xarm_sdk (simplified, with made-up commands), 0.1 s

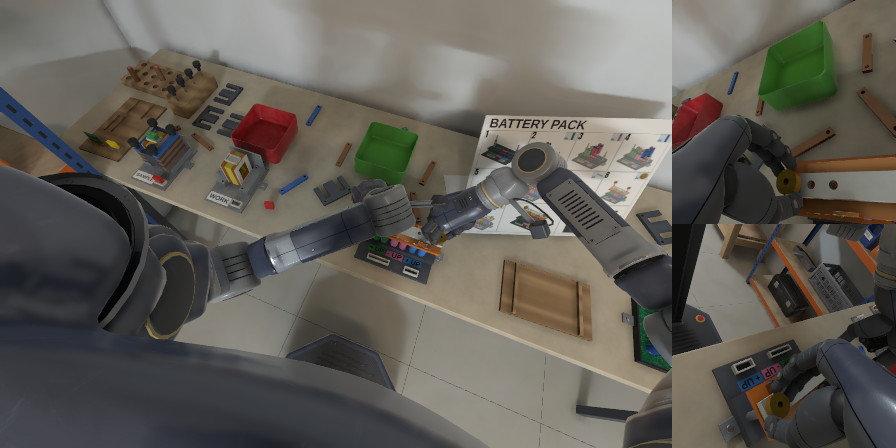R 450 -94 951, -1 0 -100, -53 85 0, 20, tips 15 28 125, 24 64 126, 6 63 125, -10 40 66, -22 39 59. L 453 69 950, 0 -1 -100, -89 -45 0, 21, tips 14 -28 125, 24 -63 125, 6 -64 125, -10 -40 66, -22 -39 59. Base. Head 22 62. Camera 95 24 1557, 43 17 -88, 37 -93 0
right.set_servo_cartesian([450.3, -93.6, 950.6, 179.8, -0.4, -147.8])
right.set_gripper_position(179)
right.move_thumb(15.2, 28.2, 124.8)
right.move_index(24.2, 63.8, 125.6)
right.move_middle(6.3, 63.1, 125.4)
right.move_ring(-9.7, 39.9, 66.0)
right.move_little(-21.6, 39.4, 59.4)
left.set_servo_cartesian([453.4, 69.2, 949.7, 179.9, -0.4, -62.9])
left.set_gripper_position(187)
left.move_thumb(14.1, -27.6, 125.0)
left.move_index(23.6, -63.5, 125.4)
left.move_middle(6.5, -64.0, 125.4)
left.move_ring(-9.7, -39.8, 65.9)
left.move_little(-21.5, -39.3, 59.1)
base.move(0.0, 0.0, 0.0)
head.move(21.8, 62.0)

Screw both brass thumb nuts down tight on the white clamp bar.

right.set_servo_cartesian([450.3, -93.4, 950.0, 179.8, -0.5, -156.6])
right.set_gripper_position(44)
right.move_thumb(14.7, 31.4, 123.7)
right.move_index(24.0, 60.5, 125.3)
right.move_middle(6.3, 59.1, 125.2)
right.move_ring(-9.7, 39.8, 65.9)
right.move_little(-21.3, 39.3, 58.9)
left.set_servo_cartesian([453.2, 69.4, 948.7, 179.8, -0.1, -71.7])
left.set_gripper_position(157)
left.move_thumb(15.1, -30.0, 124.3)
left.move_index(23.6, -60.3, 125.3)
left.move_middle(6.0, -63.5, 125.4)
left.move_ring(-9.7, -39.9, 65.7)
left.move_little(-21.3, -39.3, 58.7)
base.move(0.0, -0.1, 0.0)
